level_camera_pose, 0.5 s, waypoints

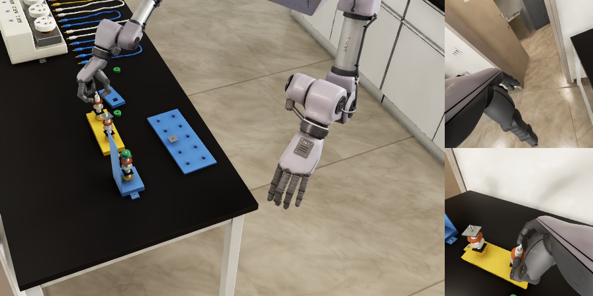R -345 1181 1398, 26 90 -36, -89 7 -46, 14, tips 15 26 109, 23 66 110, 5 44 68, -11 40 61, -27 38 55. L 205 969 874, 0 100 0, 55 0 84, 96, tips 15 12 123, 26 -105 124, 5 -106 125, -16 -106 122, -40 -102 103. Base. Camera 1285, 4 70 71, 100 -5 0
R414795600526590464411507454014t500500500i500500500m500500500r500500500l500500500 L551742469500600500555500584096t500500500i500500500m500500500r500500500l500500500 B500500500

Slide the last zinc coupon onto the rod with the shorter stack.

R414786600526590464412507453015t500499500i500502500m500500506r500500505l500499504
